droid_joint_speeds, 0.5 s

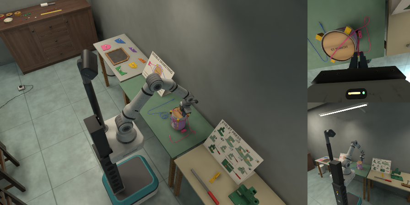R joints 9 33 106 0 46 -2, 554 -80 243, -9 2 -100, -13 -99 0, 7. Torso joints 611. Base. Camera -224 -936 1718, 33 57 -76, 86 -52 -2

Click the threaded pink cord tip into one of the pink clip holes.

[0.25, -0.12, 0.33, 0.79, -0.61, -2.09, 1.00, 0.000, 0.000, 0.000, 0.000]
